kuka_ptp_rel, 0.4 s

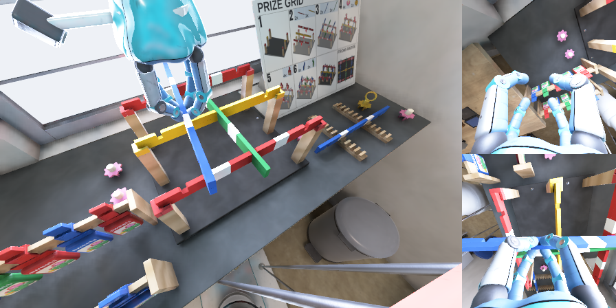R joints 90 27 -91 107 -92 71 -41, 344 -26 966, -3 0 -100, 75 -67 -2, 8, tips 0 -11 122, 11 0 122, 0 11 122, -11 0 123. L joints 62 70 -61 121 -94 88 0, 386 284 1016, 0 0 -100, 45 -89 -1, 49, tips 0 31 123, 31 0 123, 0 -31 123, -31 0 123. Torso joints 532. Base. Head -20 54. Camera 145 -25 1117, 55 -20 -81, -34 -94 0

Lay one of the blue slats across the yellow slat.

R: PTP_REL {A1 -1.06, A2 -7.41, A3 -0.49, A4 -8.11, A5 -0.79, A6 -0.65, A7 -7.46}
R: GRIP(0.0)
L: GRIP(48.2)
